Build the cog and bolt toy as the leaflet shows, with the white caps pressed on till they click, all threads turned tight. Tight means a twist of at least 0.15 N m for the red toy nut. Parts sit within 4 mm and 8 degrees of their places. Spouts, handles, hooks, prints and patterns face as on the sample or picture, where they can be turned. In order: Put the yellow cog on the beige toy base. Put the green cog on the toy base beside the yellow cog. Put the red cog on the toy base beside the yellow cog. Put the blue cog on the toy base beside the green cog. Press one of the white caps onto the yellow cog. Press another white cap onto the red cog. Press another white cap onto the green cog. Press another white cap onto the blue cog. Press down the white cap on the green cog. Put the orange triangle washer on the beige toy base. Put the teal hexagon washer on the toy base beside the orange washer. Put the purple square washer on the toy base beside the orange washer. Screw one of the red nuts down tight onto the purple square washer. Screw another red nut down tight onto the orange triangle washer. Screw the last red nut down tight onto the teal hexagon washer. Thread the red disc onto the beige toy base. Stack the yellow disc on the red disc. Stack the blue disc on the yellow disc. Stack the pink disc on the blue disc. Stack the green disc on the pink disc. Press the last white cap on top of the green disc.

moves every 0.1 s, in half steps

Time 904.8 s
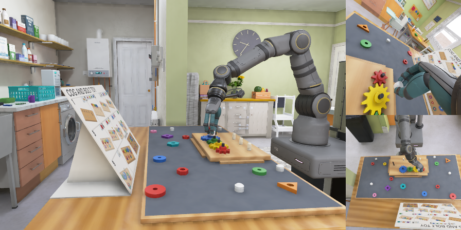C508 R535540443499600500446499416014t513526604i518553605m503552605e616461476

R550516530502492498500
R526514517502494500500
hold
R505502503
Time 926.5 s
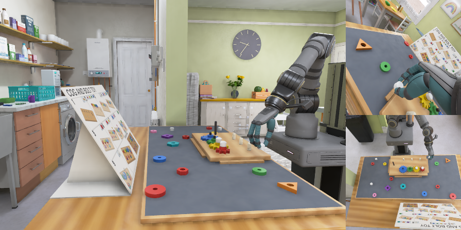C508 R565544421500600500405500470015t512526604i518553606m503553605e642462478

R432476599500514500500t501511497
R430480600500514500500t501512497
R431484602500514500500t502513497i499491497
R431488602500514500500
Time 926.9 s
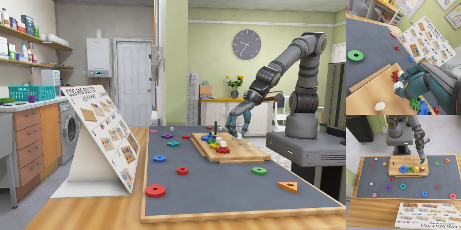C508 R553541439500600500402500478014t512526605i518552606m503553605e638460485

R433494601500516500500
R434498597502516500500i499490497
R440504587502516500500
R453508566500514500500
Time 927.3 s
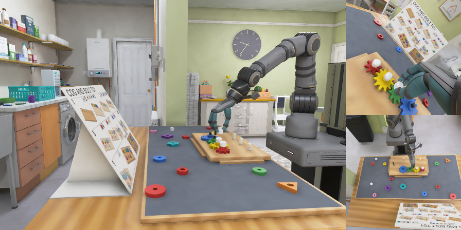C508 R541541456500600500401500488014t512526605i518552606m503553605e633460488

R470510542500512500500
R484508522
R492504512500504500500
hold
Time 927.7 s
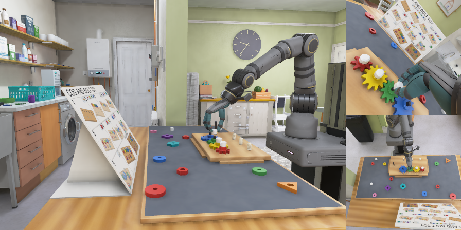C508 R538542460500600500400500492014t512526605i518552606m503553605e631461487

hold
hold
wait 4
R500508502496500501500
R502516502494500501500
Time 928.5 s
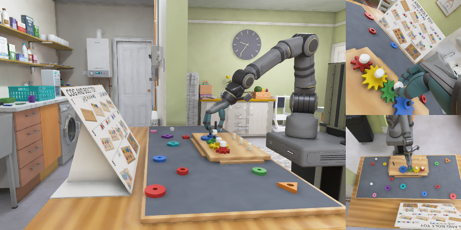C508 R539543460500600499400500493014t512526605i518552606m503553605e631461487

R500522502492500502500
R500520502494502501500
R498514502
R500506502498500500500
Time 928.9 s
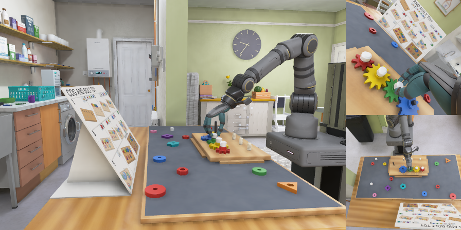C508 R539546460499600496400499493014t512526605i518552606m503553605e630461487

hold
hold
hold
R498500502t503519494i499486495m501496499
R498504502t504522491i499483493m501494498
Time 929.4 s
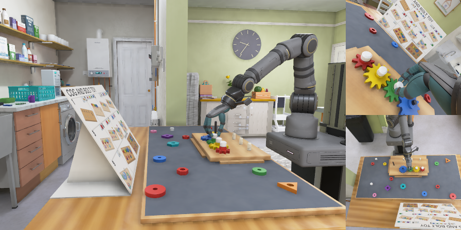C508 R539546460499600496400499493014t512526605i517552606m503553605e630461487

R498508500t504523491
R500514500
R500518502i500483493
R500522502500500498500
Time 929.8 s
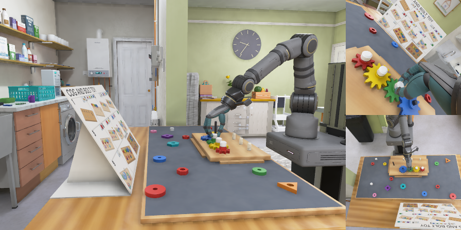C508 R539547460498600495400498493013t512526605i517552605m504552605e630461487

R500522502
R498516502
Rt500521492
R499512504
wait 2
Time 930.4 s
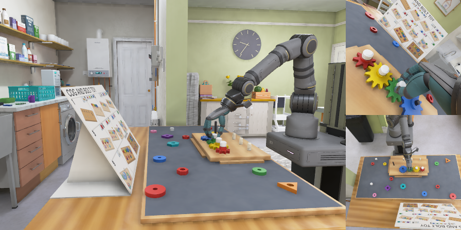C508 R539549459499600495400498493011t514527604i518549604m504552604e629461486

R501506504t499518494i499488496m500496500
R501500504t498514496i499491497m500498500
R499498504t498510497i499493498
R499496504t498503499i500498500m499500500
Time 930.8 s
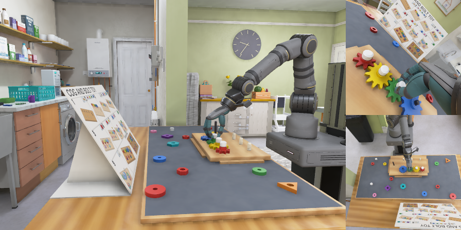C508 R539548459499600495400499493012t513527605i518550605m504553605e629461487

R499496504t499502499i500499500
R499496504i500499500
R499496504m501499499
hold
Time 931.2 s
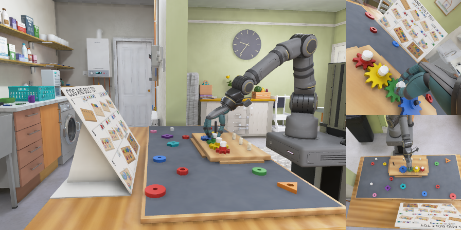C508 R539548459500600495400499493014t513526605i518551606m503554605e629461487

hold
hold
R499496504t499504499i500497499m500498500
R499494504t499505499
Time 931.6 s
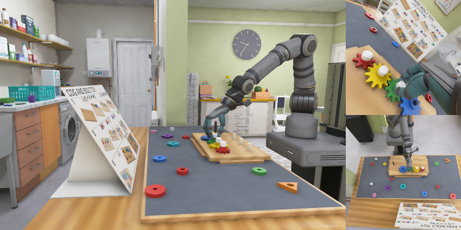C508 R539547460500600495400499493014t513526605i518551606m504554605e630461487

Rm500497500
Rm500497499
Rt499505499
hold
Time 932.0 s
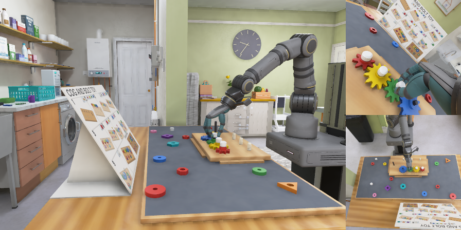C508 R539547460500600495400499493014t513526605i518551606m504553606e630461487

hold
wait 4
R500490502t499509497i499494498m500496498
R500484502t499512496i499492497m500495498
R500482502t499512496
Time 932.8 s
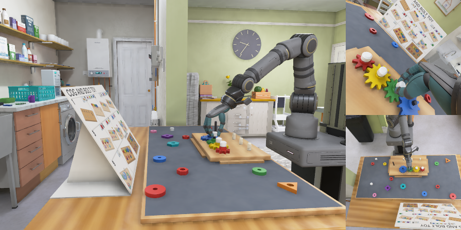C508 R539546460500600495400499493012t512527604i518550605m504553605e630461488

Rt500508498i500495499m500496499
R498494500
R498498500m500496498
Ri499495498
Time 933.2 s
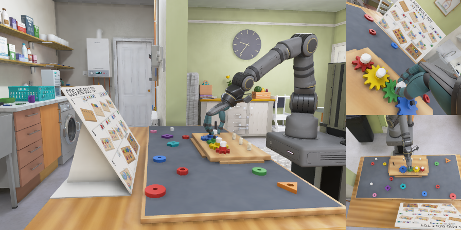C508 R539544460500600495400499493013t512526604i518550606m503553606e631460488

hold
hold
hold
hold
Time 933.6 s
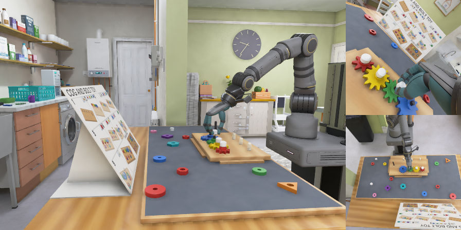C508 R539544459500600495400499493013t512526605i518550605m503553605e631460488

R500506500500500502500
R500512498501500504500
R500518498499500506500
R500518500499500506500
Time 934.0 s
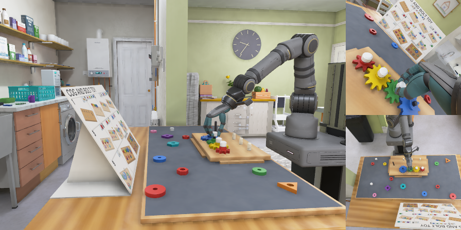C508 R539547459497600495400496493013t512526605i518550605m503553605e631461487

R500514502
R498506502500500502500
hold
hold
R498498500502500498500t501507498i500497499m500497499
